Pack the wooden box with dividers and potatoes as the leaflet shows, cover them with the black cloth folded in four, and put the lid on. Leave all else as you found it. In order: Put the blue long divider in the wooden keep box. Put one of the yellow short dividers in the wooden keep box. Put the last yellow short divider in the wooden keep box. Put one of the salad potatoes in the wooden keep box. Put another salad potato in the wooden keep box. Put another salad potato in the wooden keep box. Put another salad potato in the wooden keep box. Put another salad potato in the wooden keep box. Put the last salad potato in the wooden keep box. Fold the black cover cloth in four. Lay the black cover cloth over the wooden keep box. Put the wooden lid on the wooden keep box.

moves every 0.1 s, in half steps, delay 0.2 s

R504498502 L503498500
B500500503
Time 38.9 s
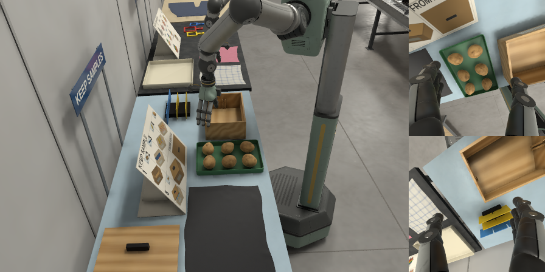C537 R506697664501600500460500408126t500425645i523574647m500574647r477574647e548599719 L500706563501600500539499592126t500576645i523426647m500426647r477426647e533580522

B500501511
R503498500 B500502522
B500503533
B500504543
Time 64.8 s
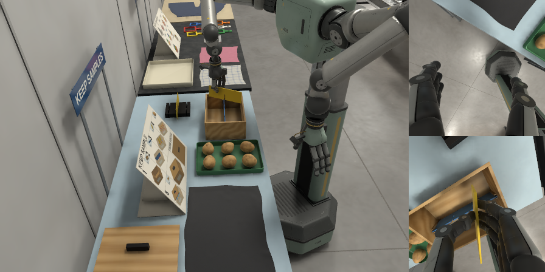C537 R510719642505599510543489589000t500491644i523506647m500506646r477506647e501613699 L589706485501600501459499591126t500576645i523426647m500426647r477426647e642580480

hold
R500502503502500499500
R496514501505500496500
R492528499505498493500
R490528495505490496500
R495520494502480499500
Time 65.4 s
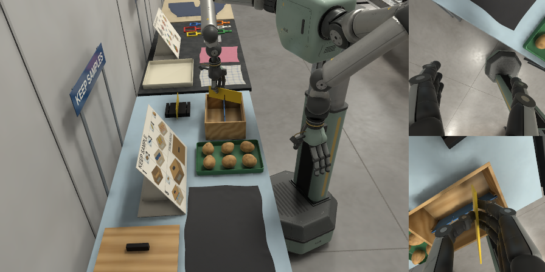C537 R510721642506599512543487589000t500491644i523506647m500506646r477506647e501613697 L589706485501600501459499591126t500576645i523426647m500426647r477426647e642580480

R498512491500472500500
R498510491500468500500e492498472
R498508491500466500500
R498504489498466501500
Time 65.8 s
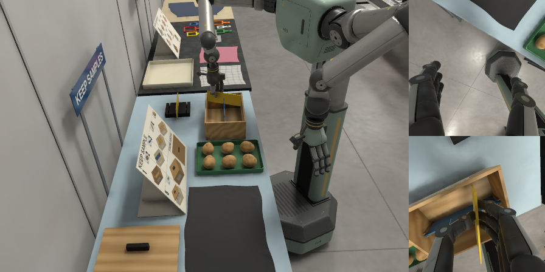C537 R508726640507599514530484594000t500491644i523506647m500506646r477506647e499616692 L589706485501600501459499591126t500576645i523426647m500426647r477426647e642580480

R499506490498472501500
R500512494500478500500
R500520497501488502500
R500528500
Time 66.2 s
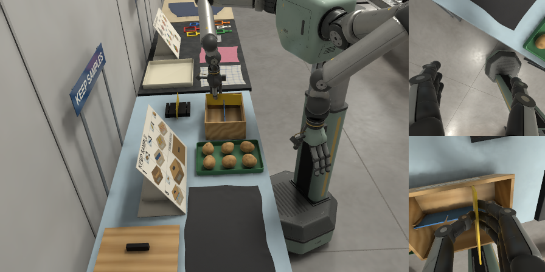C537 R507727637503599515507485599000t500491644i523506647m500506646r477506647e498615687 L589706485501600501459499591126t500576645i523426647m500426647r477426647e642580481

R501536502
R500538503
R501524504
hold
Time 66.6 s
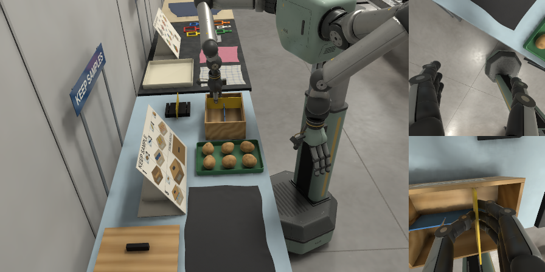C537 R507734637502599516501484599000t500491644i523506647m500506646r477506647e497619684 L589706484501600501459499591126t500576645i523426647m500426647r477426647e642580481

hold
hold
hold
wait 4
R501506504
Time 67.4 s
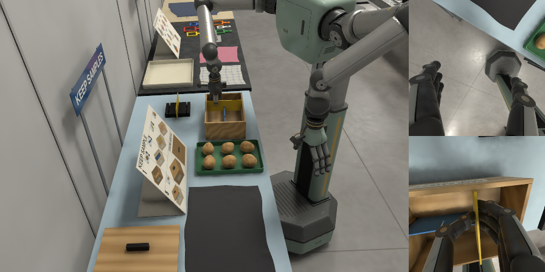C537 R507737637502599516502484599000t500491644i523506647m500506646r477506647e497621683 L589706485501600501459499591126t500576645i523426647m500426647r477426647e642580481

R500514506499498498500
R500520506
R500522503
R500528500
R500532500
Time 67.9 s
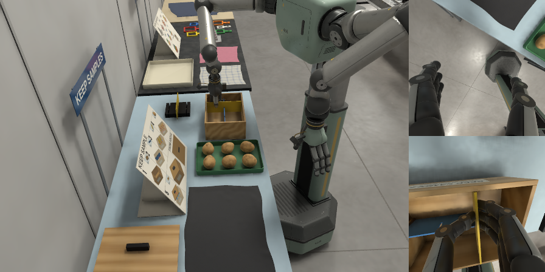C537 R507740637502599516500484599000t500491644i523506647m500506646r477506647e497624683 L589706485501600501459499591126t500576645i523426647m500426647r477426647e642580481

R500530503
R500524503
R500512503
hold
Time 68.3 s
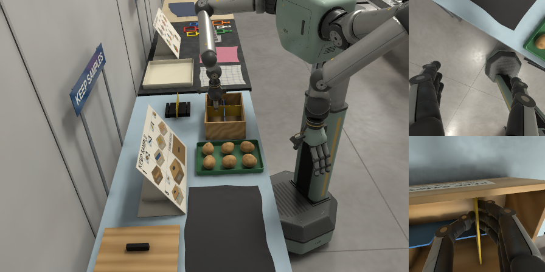C537 R507747637502599516500484599000t500491644i523506647m500506646r477506647e497628682 L589706484501600501459499591126t500576645i523426647m500426647r477426647e642580481

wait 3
Rt500515493i500491496m500492497r500490496
Rt500499500i500499500m500499500r500499500
Ri500501500m500501500r500501500
R501500502
R501500502t500500499i500501499m500501499r500501499
Ri500501500m500501500r500501500
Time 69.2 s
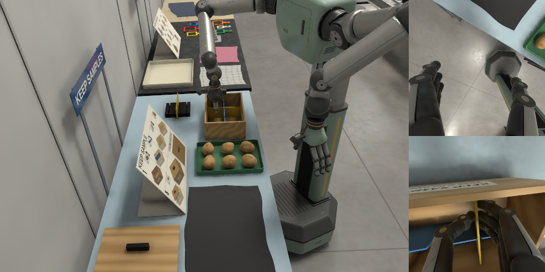C537 R507748637502599515501485599001t500488645i523507647m500507647r477507647e497628682 L589706485501600501459499591126t500576645i523426647m500426647r477426647e642580481

Rt500496500i500505500m500505500r500505500
R503496503t500490500i500510500m500510500r500511500
R503474503t500488500i500511500m500511500r500512500e498480501
R501450502t500492500r500508500e498466504
R500436503t500497500e499458511
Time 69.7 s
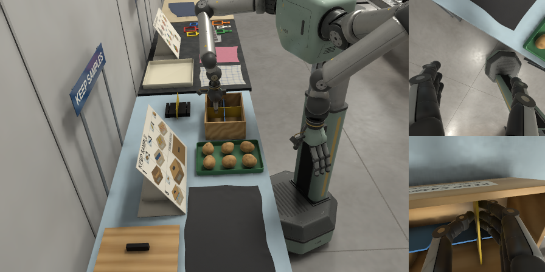C537 R507748637502599516501484599009t500485645i523512647m500512646r477512647e497628682 L589706485501600501459499591126t500576645i523426647m500426647r477426647e642580481

R501430504
R495426507500504500500
R483432514500512500500
R461456525500530500500
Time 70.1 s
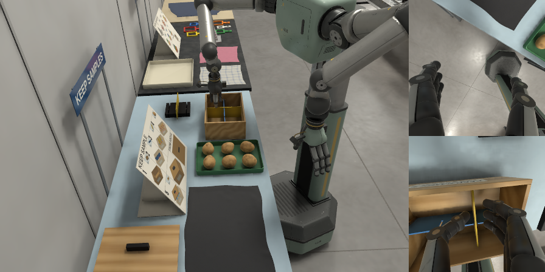C537 R507735637502599515501485599024t500478645i523520647m500520646r477520647e497619685 L589706485501600501459499591126t500576645i523426647m500426647r477426647e642580480

R442482537498548501500
R434498543498556501500
R428502546500558500500
R427502547500558503500
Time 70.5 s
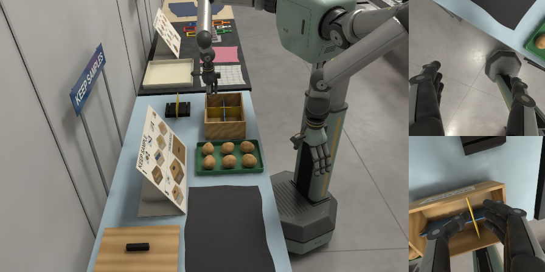C537 R499725642504599514522485596024t500478645i523520647m500520647r477520647e500614694 L589706484501600501459499591126t500576645i523426647m500426647r477426647e642580480

R430502544500558503500
R430502544498558501500e508504512
R431502546498558501500r500501500e503504510
R428502546500558503500e498508504
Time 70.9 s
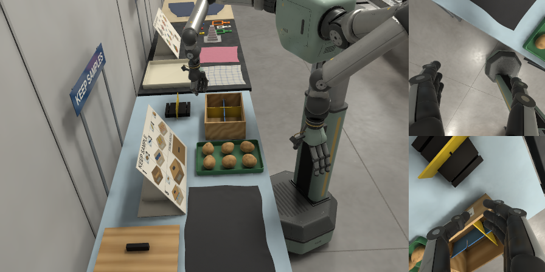C537 R483726651509599511562486577024t500478645i523520647m500520647r477520647e502615701 L589706485501600501459499591126t500576645i523426647m500426647r477426647e642580480

R430504547500556503500e499510498
R430502544500556503500
R433502545500556503500
R437500541498552501500
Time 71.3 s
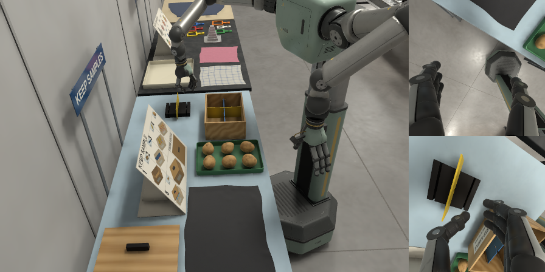C537 R467727661512599506589487543024t500478645i523520647m500520647r477520647e503616702 L589706485501600501459499591126t500576645i523426647m500426647r477426647e642580480

R449500533498544501500
R472500519500526503500
R492498507
hold
